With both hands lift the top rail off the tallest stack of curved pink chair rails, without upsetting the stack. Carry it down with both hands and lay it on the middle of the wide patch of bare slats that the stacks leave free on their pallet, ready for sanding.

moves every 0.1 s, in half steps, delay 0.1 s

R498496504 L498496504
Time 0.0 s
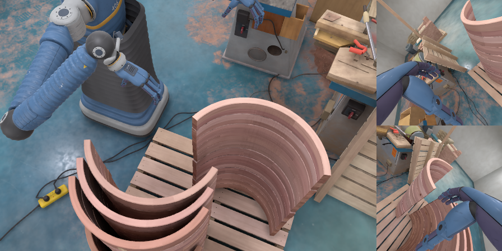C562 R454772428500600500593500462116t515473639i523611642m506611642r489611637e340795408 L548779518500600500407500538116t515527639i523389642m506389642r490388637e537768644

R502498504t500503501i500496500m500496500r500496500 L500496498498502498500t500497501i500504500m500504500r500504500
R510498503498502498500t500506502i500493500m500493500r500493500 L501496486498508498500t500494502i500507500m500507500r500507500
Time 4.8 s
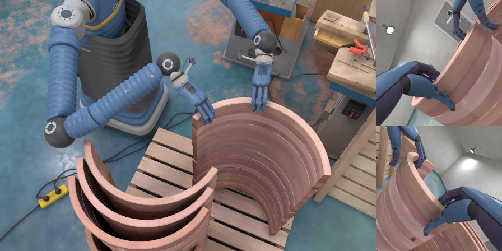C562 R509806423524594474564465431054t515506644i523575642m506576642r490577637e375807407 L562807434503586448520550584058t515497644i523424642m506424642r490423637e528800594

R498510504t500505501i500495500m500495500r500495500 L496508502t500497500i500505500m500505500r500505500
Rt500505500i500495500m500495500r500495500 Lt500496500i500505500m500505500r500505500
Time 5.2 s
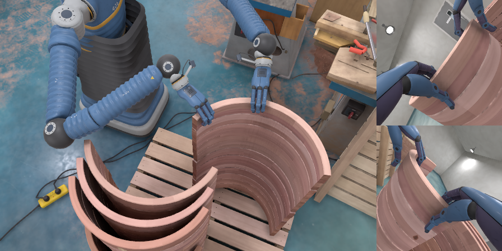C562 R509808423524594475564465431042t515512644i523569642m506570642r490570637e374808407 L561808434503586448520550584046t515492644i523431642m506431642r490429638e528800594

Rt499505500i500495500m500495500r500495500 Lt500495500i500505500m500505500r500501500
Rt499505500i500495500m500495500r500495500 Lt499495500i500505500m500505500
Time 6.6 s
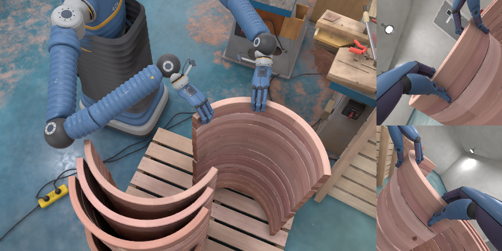C562 R510806423524594474564465431023t515525645i523564642m506562642r489562638e375807407 L562807434503586449520549585026t514480645i522440642m506438643r490432637e528799594

R493454509 L493448509
R491448511e506484500 L491440513
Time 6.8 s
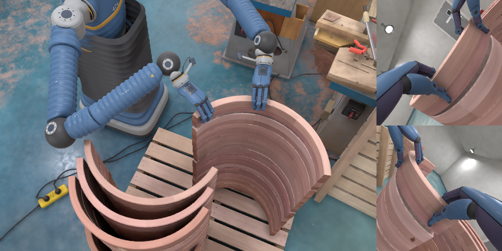C562 R509802423523594475564466431023t515524645i523564642m506562642r489562638e377806407 L561804434503586450520549585026t514480645i522441642m506438643r490432638e528796593

R487448515 L485436519496500500500
R481452521 L480440525e505478510
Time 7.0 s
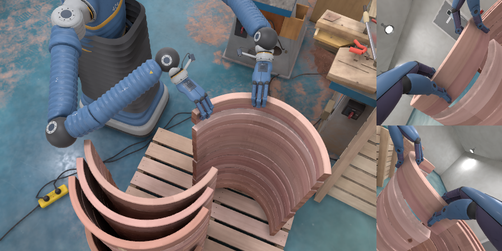C562 R508797424523594475564466431023t515525645i523564642m506562642r489562638e377803407 L560798435503586450520549585026t514480645i522440642m506438643r490432638e528793595

R478464524 L478454526494500500500e507488518
R480476523 L480468523e507498516
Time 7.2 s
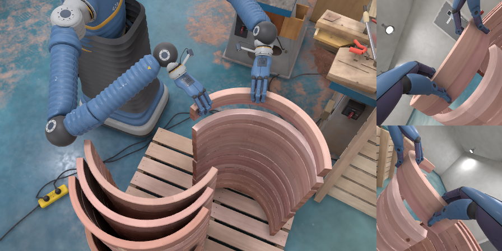C562 R506792426524594475564466431023t515525645i523564642m506562642r489562638e377802407 L558793438503586450520549585026t514480645i522441642m506438643r490432638e529790598

R487488515 L487482517494500500500
hold
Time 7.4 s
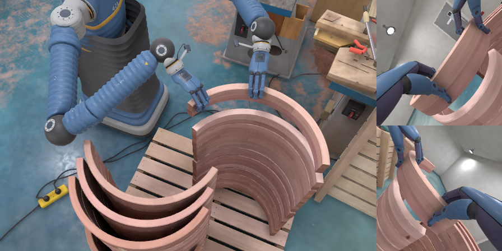C562 R504791428524594475564465431023t515525645i523564642m506562642r489562638e377801407 L556791440503586449520549585026t514480645i522441642m506438643r490432638e530790600

L498490504
hold
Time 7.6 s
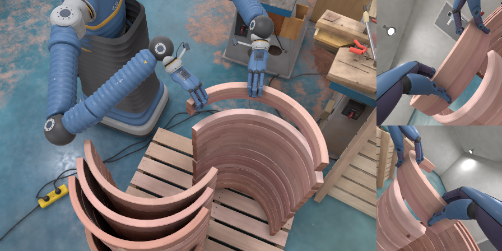C562 R504791428523594475564466431023t515525645i523564642m506562642r489562638e377801407 L556791440503586449520549585026t514480645i522441642m506438643r490432638e530790600

L496488506
L496488506494500500500
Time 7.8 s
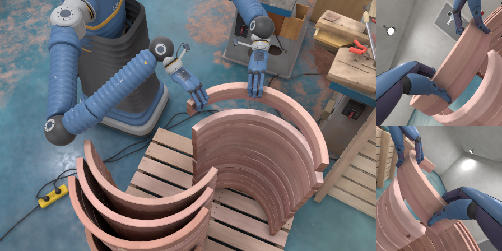C562 R504791428523594475564466431023t515525645i523564642m506562642r489562638e377801407 L556791439503586449520549585026t514480645i522441642m506438643r490432638e530790600

R494492506498498498500 L493488513
R489490509500496498500 L483484521494496500500
